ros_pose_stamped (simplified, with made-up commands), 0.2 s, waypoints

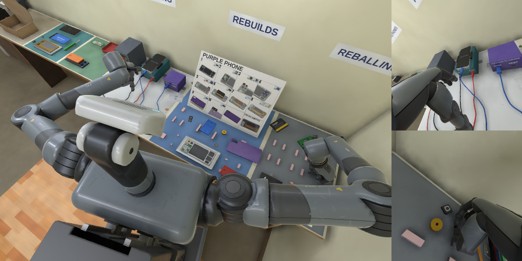R 389 -609 0, 0 1 -100, -25 -97 -1, 0, tips 17 34 107, 25 56 109, 6 44 70, -13 40 62. L 580 360 142, -1 0 -100, -93 -37 1, 96, tips 17 13 122, 29 -106 123, 6 -107 125, -18 -107 121. Base. Camera -36 -150 843, 51 14 -85, 28 -96 1
right_pose: {position: {x: 0.3886, y: -0.6086, z: 0.0004}, orientation: {x: -0.992, y: 0.127, z: 0.002, w: 0.003}}
right_gripper: {position: 0.0000}
right_thumb: {thumb_x: 0.0173, thumb_y: 0.0336, thumb_z: 0.1072}
right_index: {index_x: 0.0248, index_y: 0.0561, index_z: 0.1087}
right_middle: {middle_x: 0.0056, middle_y: 0.0440, middle_z: 0.0703}
right_ring: {ring_x: -0.0132, ring_y: 0.0403, ring_z: 0.0621}
left_pose: {position: {x: 0.5801, y: 0.3595, z: 0.1421}, orientation: {x: 0.826, y: -0.563, z: -0.003, w: 0.004}}
left_gripper: {position: 0.0960}
left_thumb: {thumb_x: 0.0169, thumb_y: 0.0126, thumb_z: 0.1220}
left_index: {index_x: 0.0291, index_y: -0.1060, index_z: 0.1235}
left_middle: {middle_x: 0.0056, middle_y: -0.1069, middle_z: 0.1246}
left_ring: {ring_x: -0.0180, ring_y: -0.1070, ring_z: 0.1210}
base: {forward: 0.0000, left: 0.0000, turn_left: 0.000}

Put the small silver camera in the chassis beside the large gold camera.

right_pose: {position: {x: 0.3887, y: -0.6086, z: 0.0007}, orientation: {x: -0.992, y: 0.127, z: 0.003, w: 0.003}}
right_thumb: {thumb_x: 0.0180, thumb_y: 0.0369, thumb_z: 0.1058}
right_index: {index_x: 0.0248, index_y: 0.0531, index_z: 0.1068}
right_middle: {middle_x: 0.0056, middle_y: 0.0440, middle_z: 0.0679}
right_ring: {ring_x: -0.0132, ring_y: 0.0403, ring_z: 0.0597}
left_pose: {position: {x: 0.5802, y: 0.3594, z: 0.1421}, orientation: {x: 0.826, y: -0.563, z: -0.003, w: 0.004}}
